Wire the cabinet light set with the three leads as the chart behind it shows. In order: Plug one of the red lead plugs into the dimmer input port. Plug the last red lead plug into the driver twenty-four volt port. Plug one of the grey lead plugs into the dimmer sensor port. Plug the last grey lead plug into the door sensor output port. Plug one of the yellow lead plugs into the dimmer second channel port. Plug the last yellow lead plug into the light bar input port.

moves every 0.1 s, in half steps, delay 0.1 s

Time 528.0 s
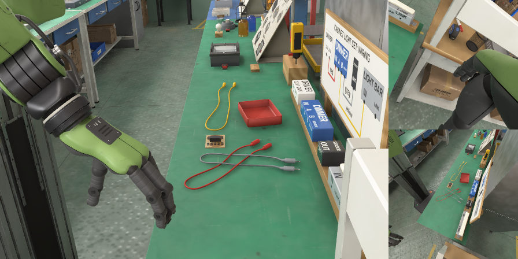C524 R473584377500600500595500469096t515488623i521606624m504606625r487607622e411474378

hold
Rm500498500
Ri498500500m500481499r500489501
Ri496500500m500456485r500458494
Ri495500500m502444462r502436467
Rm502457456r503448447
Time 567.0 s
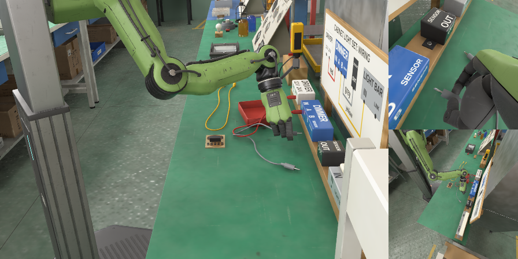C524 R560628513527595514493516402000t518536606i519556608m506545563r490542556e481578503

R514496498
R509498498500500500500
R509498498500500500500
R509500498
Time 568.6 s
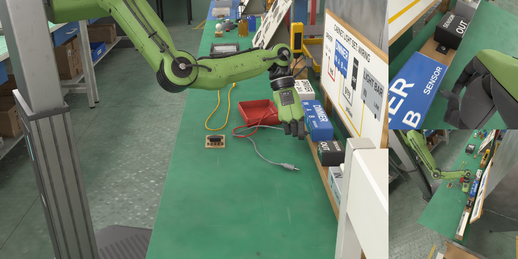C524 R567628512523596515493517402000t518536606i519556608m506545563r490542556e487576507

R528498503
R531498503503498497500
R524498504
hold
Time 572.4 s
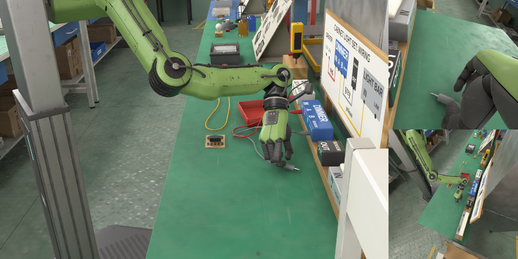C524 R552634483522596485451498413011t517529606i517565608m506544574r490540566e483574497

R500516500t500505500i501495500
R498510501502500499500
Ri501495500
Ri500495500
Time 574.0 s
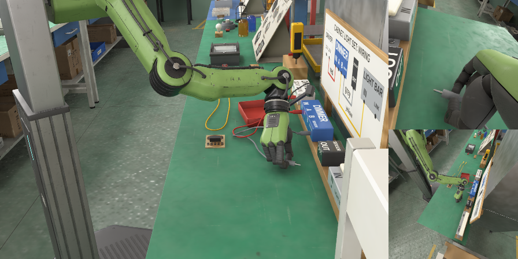C524 R552633483523596485452498413000t517536605i519556607m506544566r490541559e483574497

R493456482490464498500m500500497r500501498
R491470486492456496500
R499488493496460498500
R514506498502472499500m500501499r500501499
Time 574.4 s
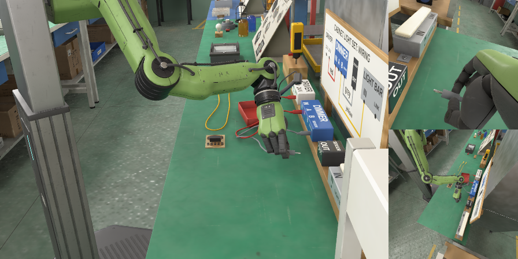C524 R551625480529595486477493403000t517536605i519556607m506544563r490542556e476571486

R523516502504486499500
R524520501506496498500
R517516499504502499500
R507508499
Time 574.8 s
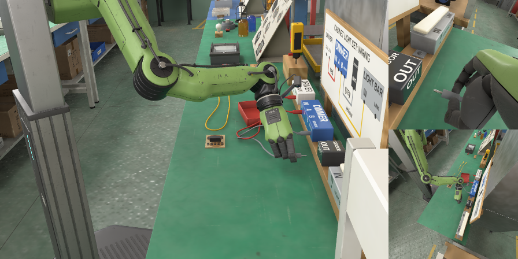C524 R556629480531595491485495401000t517536605i519556607m506545563r490543556e475571485

hold
hold
hold
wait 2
R510498499502500499500
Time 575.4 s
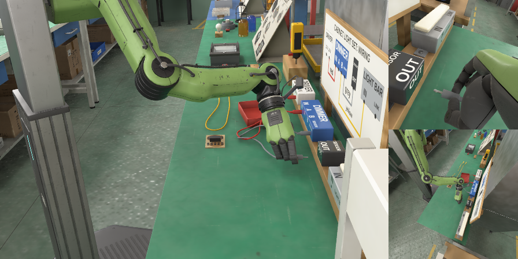C524 R556629480530595491485496401000t517536605i519556607m506545563r490543556e476571486

R518498500502498499500
R521498500502498499500
R517498499502498499500
R514498498502498499500
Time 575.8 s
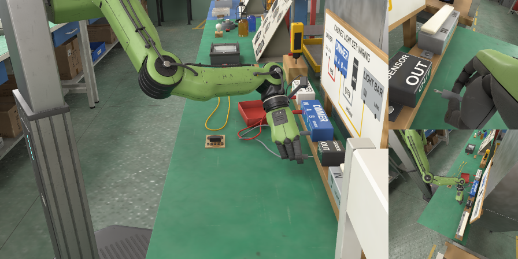C524 R560629480531595493485497401000t517536605i519556607m506545563r490543556e478571487

R512500498
R510500499502500499500
R508498501
R507498499
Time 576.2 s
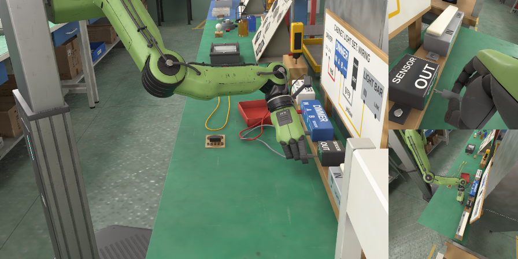C524 R562629480532595494486498401000t517536605i519556607m506545563r490543556e480571488

R506500501
R506500501
R506500501500500500500
hold
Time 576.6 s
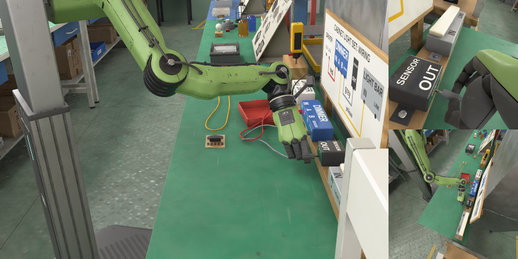C524 R563629479532595494486499401000t517536605i519556607m506545563r490543556e481571489

R503500500
Rt505517490
hold
R504500499
R510500499502500499500
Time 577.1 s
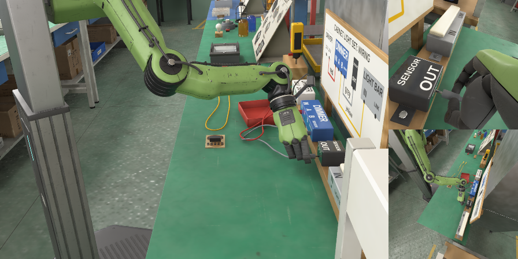C524 R564629479532595494486499401000t517536605i519556607m506545563r490543556e481571489

R517500502
R523498502503500500500
R525500502503500500500
R528498503
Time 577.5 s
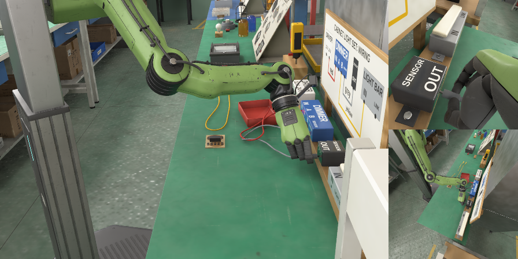C524 R565629480532595495486500401000t517536605i519556607m506545563r490543556e483571490

R531498503504498499500t503517491
hold
R521498503
hold
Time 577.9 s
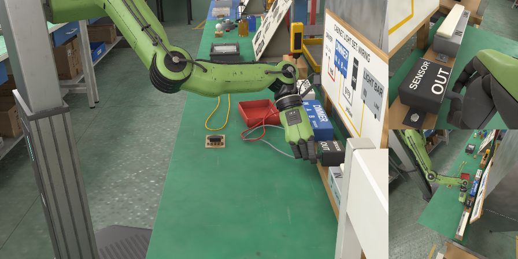C524 R567629480532595497485501401000t514537604i519557607m506545563r490543556e485570492

hold
R506498501499498498500
R494498499497498500500
R494500499
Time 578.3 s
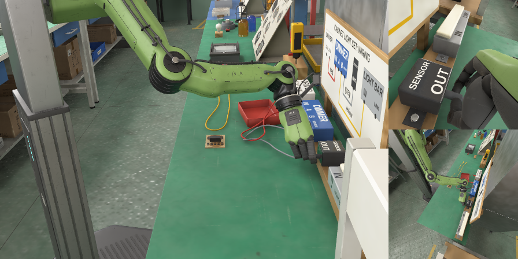C524 R567629480533594496486501401000t514537604i519557607m506545563r490543556e484570492

R499500498
R508500501
R518500500503500500500t503513493i502486492
R510500499t502504498i501495498
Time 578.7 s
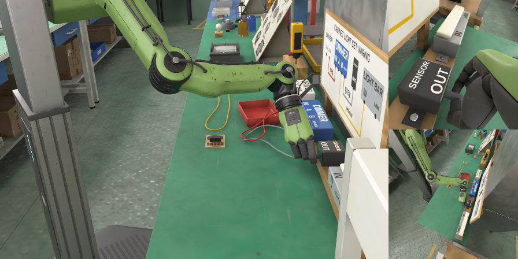C524 R567629479532595496486500401000t514537604i519557607m506545563r490543556e484570491

R501498502499498498500t501499500i500501500
R497494500498498501500t501497501i499502500
R493486501497498503500t500496500i499502499
R490476503495498504500t500496500i499503499
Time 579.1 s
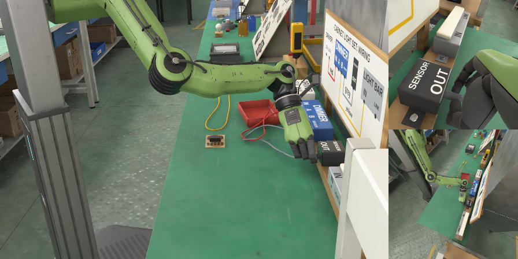C524 R567628479532595495486500401003t515535605i519559608m506545563r490543556e484570491

R484470508494496505500t501495501i499506500m500499505r500498504
R472468526493480504500t502497501m500499506r500499505
R461468543493464504500m500500506r500499505
R457474549494460505500t502499501m500500506r500499506
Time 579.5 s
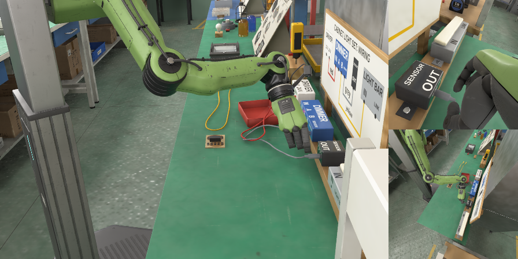C524 R562622483530595494497495400010t516530606i518565608m506544567r490542560e481570487

R460484546497464505500m500500506r500499505
R470490536498472504500r500499504
R481494527500480503500
R490498516
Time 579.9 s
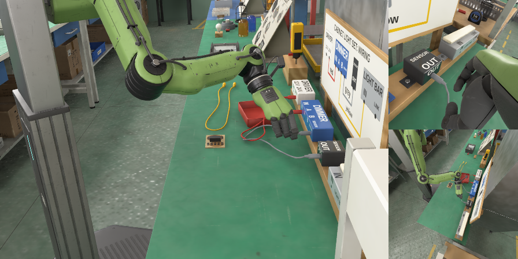C524 R554618492528596498521492403011t517529606i518565608m506544574r490540565e472569480

R497500505500496500500r500500501
hold
hold
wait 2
B500500502
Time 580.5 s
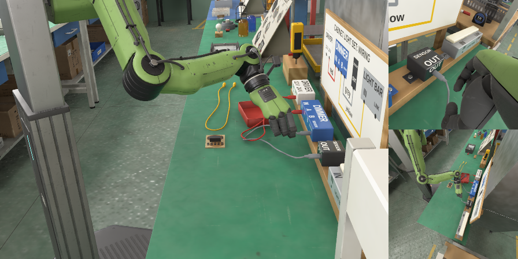C524 R553618493528596499524492403011t517529607i518565608m506544574r490540566e471568479

B499500509
B498500518
B497500528
R500500503 B496500537
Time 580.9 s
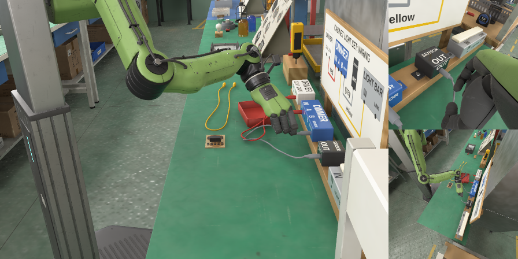C524 R555618498528596500528492404011t517529607i518565608m506544574r490540566e472568480

B494500546
R500500503500500500500 B493500553
B493500560
B493500566
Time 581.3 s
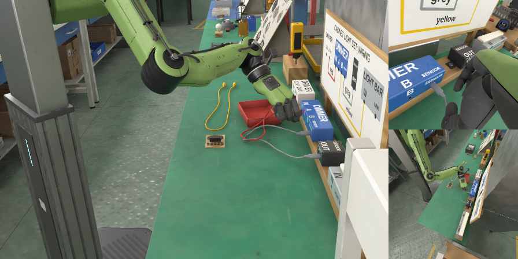C524 R560618519528596504541492409011t517529607i518565608m506544574r490540566e480569489

R501498502 B492499572
B491499576
B491499578
B491499579
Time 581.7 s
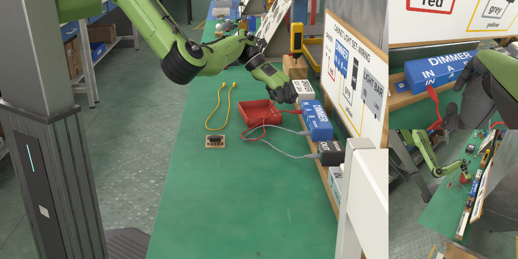C524 R562618552526596510560492420011t517529607i518565608m506544574r490540566e491569504

B490499581
B490499581
R498500501 B491499580
B491499577
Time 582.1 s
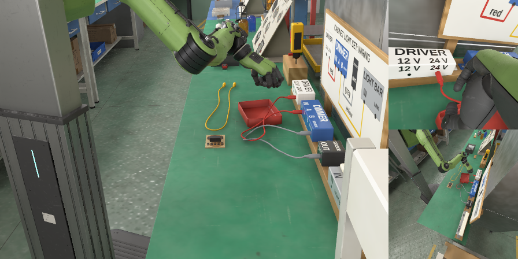C524 R556618588523596516577492437011t517529607i518565608m506544574r490540566e498569524

B491499574
R500500500 B492499568
B493499563
B494499556
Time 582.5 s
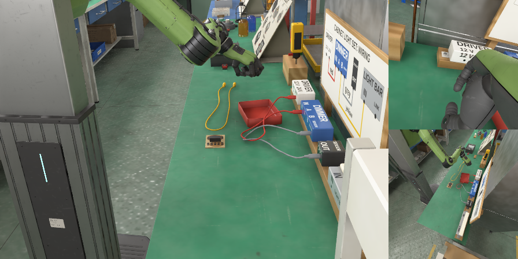C524 R543618617519596521589492456011t517529607i518565608m506544574r490540566e501569543

R500500500 B495499549
B495500541
B496500532
R500500497 B498500523
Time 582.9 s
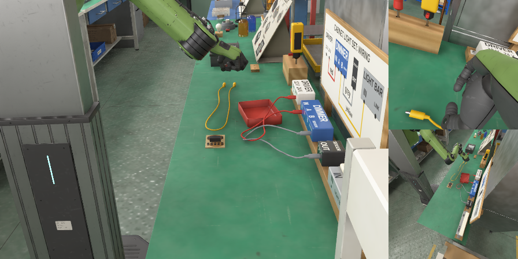C524 R532618635516596523595492468011t517529607i518565608m506544574r490540566e500569556

B499500514
R502502499
hold
hold
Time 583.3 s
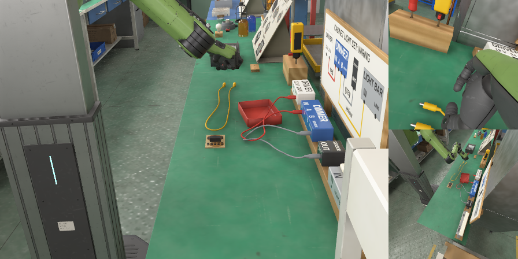C524 R529618639515596524596492472011t517529607i518565608m506544574r490540566e499568560

hold
hold
R494516508498496504500
R488534517498494510500
R482546525497492513500
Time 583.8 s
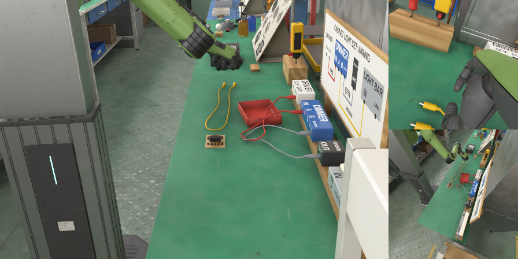C524 R528619639514596523596493473011t517529607i518565608m506544574r490540566e499569560

R476550528496490514500
R478552524497490513500
R483550517499492511500
R489540509
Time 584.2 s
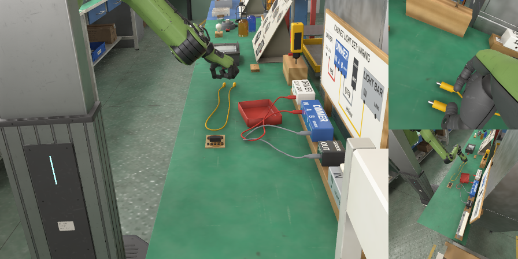C524 R524630644503598521598501479011t517529607i518565608m506544574r490540566e492575565

R495528504501498504500t500504500i500496500
R503516500t500505500i500495500
R506506498i500495500
Ri500495500
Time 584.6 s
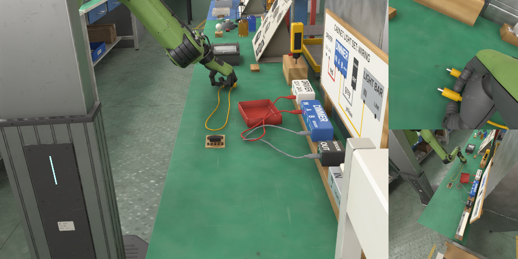C524 R523637645499598521598505482007t517531607i518562608m506544574r490540566e489577566

Rt500501500i500495500
Rt500501500i500495500
Rt500499500i500499500
Rt501506496i501494496m500500499r500500498
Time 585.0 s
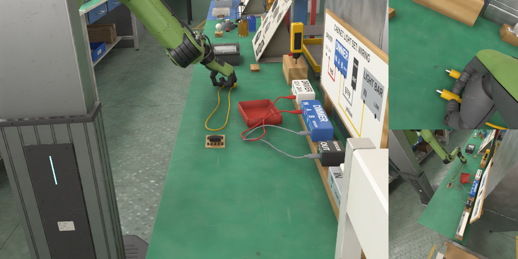C524 R523637645499598521598505481002t517533607i518557608m506544574r490540566e490576566

Rt502514492i503488492m500500497r500500497
Rt503519488i504483488
R500500500t502517490m500500497r500500497
Rt502518490i504482489m500500497r500500497
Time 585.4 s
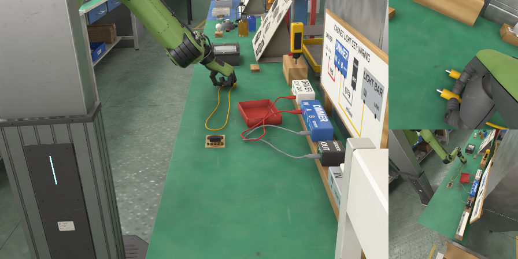C524 R523637645499598521598505481000t518535605i519556607m507544572r490540564e490577566

Rm500500497
Ri504482488m500500497r500500497
Rm500500497
R500498500
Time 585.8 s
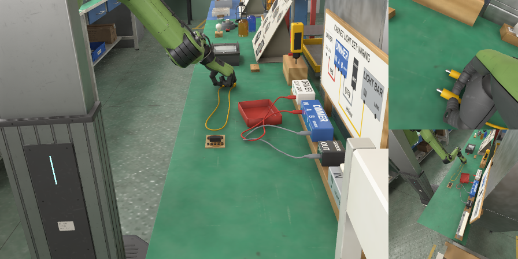C524 R523637645499598522598505481000t518535606i519556608m507544568r490540560e490577566

R499482498500500497500m500500497r500501497
R496462495499500496500
R483450473498508494500
R465446446498520494500i504482487m500501498r500501499
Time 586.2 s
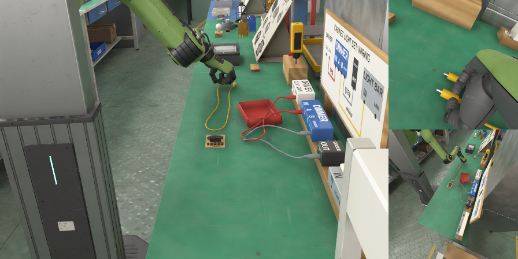C524 R523633645501598521598503481000t518535606i519556608m507544565r490541557e491576565

R453458428500530497500
R448476419500534500500
R452490423498534501500
R460496437498530501500
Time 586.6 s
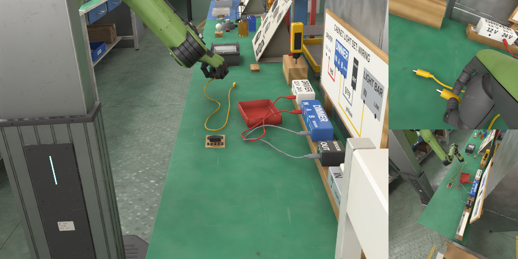C524 R514624631507598521593501463000t518535606i519556608m507545563r490542556e493574556

R469500453498522501500
R477500467498516501500
R489500481
hold
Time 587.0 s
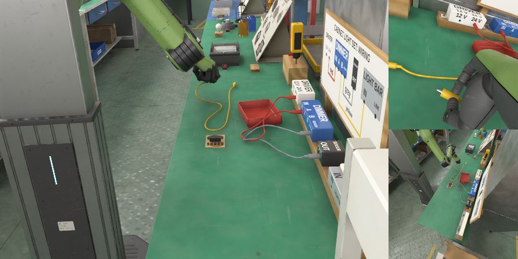C524 R507623620510598519585501447000t518535606i519556608m507545563r490542556e490575551

hold
R498500501
hold
hold
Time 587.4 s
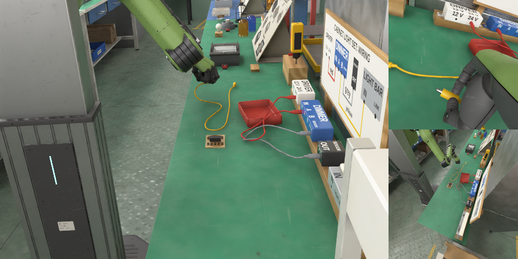C524 R507623619510598518585501447000t518535606i519556608m507545563r490542556e490575551

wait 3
B500500498
B498500490
B495500477
B493500464
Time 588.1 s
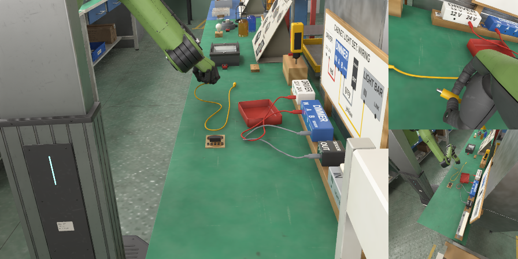C524 R508624617511598518584501445000t518535606i519556608m507545563r490542556e490575549

R501498494500502500500 B490500452
B488501441
B487501433
B486501428
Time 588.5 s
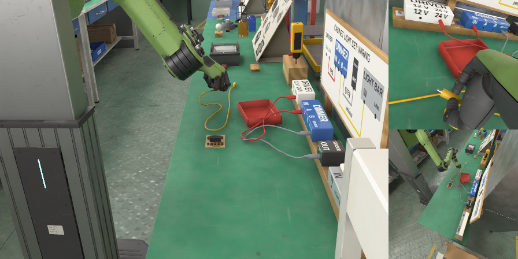C524 R518623594514598516574501432000t518535606i519556608m507545563r490542556e490575533

B485501425
B485501424
B485501426
R500500500 B486501431
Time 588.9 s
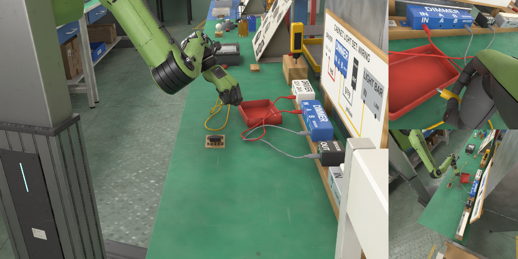C524 R525623559517598512557501418000t518535606i519556608m507545563r490542556e484575506

B487501437
B489501446
B491500458
B494500470
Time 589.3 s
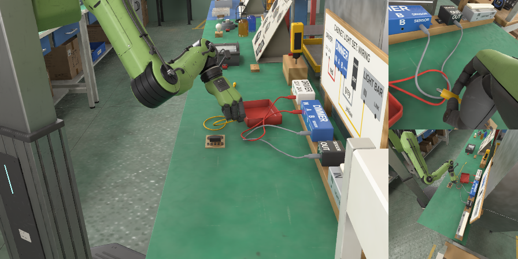C524 R525624531519598509541501409000t518535606i519556608m507545563r490542556e475576485

R500498503 B497500484
R501498504
Rt500518490i504482486r500501499
hold
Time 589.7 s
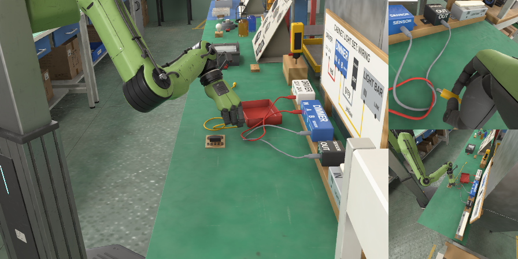C524 R524623525519598509537501407000t518535606i519556608m507545563r490542556e471576479

hold
hold
R520502502499506498500
R544504503496514498500
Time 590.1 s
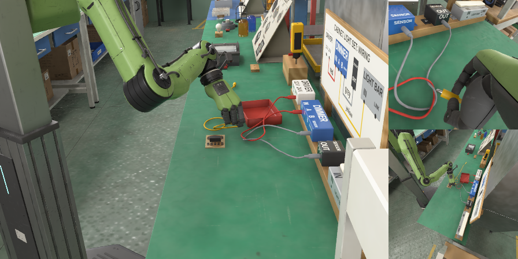C524 R525623525519598508537501407000t517536606i519556608m507545563r490543555e471576479

R572506505496524498500
R591508503496532498500
R595510501497534500500
R591512500498534501500
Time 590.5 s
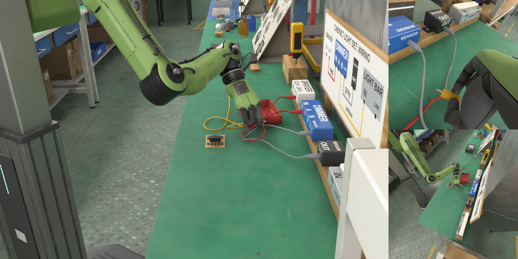C524 R541625525521598501518497402000t517536606i519556608m507545563r490543555e479576490

R575512500501530502500
R554510499501524502500
R534508497501516502500
R522504498501510502500t503519488i504481487
